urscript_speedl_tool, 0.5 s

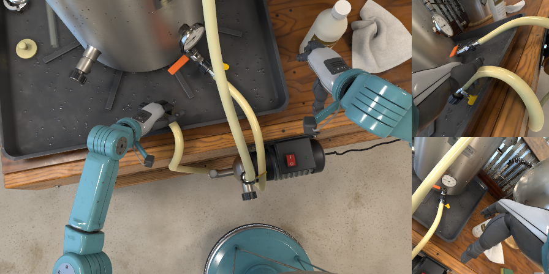R 204 669 229, 0 100 0, -18 0 98, 96, tips 15 -12 123, 21 106 124, 4 106 125. L -120 939 199, 19 98 -8, -40 1 -92, 0, tips 65 -95 79, 22 -63 94, 5 -62 96. Camera 1783, 0 98 18, 100 0 0

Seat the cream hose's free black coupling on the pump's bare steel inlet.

speedl(in_tool([0.000, 0.000, 0.000, 0.00, 0.00, 0.00]), a=5) # right
rq_move(0) # right
set_thumb([0.000, 0.000, 0.000]) # right
set_index([0.000, 0.000, 0.000]) # right
set_middle([0.000, 0.000, 0.000]) # right
speedl(in_tool([0.010, 0.006, -0.034, 0.07, 0.14, -0.03]), a=5) # left
rq_move(255) # left
set_thumb([0.000, 0.000, 0.000]) # left
set_index([0.000, 0.011, -0.014]) # left
set_middle([0.000, 0.010, -0.012]) # left
